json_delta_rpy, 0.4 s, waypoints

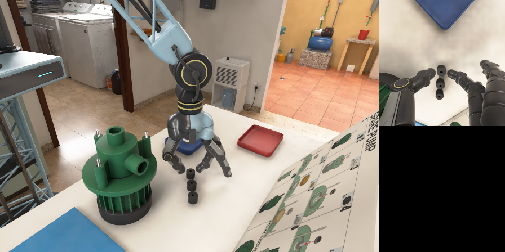R 737 66 42, 4 2 -100, 90 43 4, 27, tips 0 -27 176, 30 96 175, 0 23 178, -30 97 176. Base. Camera 896 -412 467, -29 81 -51, 94 35 3

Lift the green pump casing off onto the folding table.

{"arm": {"position": {"x": -3.1, "y": -3.7, "z": 87.1}, "rotation": {"roll": 0.0, "pitch": 0.0, "yaw": -0.2}, "grip": 0.40, "thumb": {"thumb_x": 0.0, "thumb_y": -18.5, "thumb_z": 0.1}, "index": {"index_x": 0.0, "index_y": 27.1, "index_z": -16.8}, "middle": {"middle_x": 0.0, "middle_y": 18.6, "middle_z": 0.0}, "ring": {"ring_x": 0.0, "ring_y": 23.9, "ring_z": -15.7}}, "base": {"forward": 0.0, "left": 0.0, "turn_left": -0.1}}
